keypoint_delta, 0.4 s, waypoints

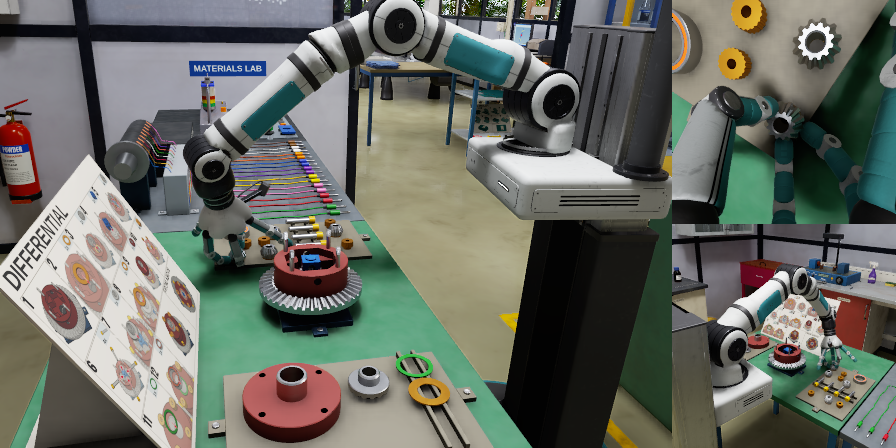R -200 489 1046, 10 91 39, -23 40 -89, 30, tips 0 -22 146, 107 -35 134, 13 19 147, -14 19 147, -106 -34 135. Base. Camera 513, 1 37 93, 100 -2 0

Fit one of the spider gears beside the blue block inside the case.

R513461507497516470506499494t500513494i490503507m492489494r507490494l506502505 B500500500
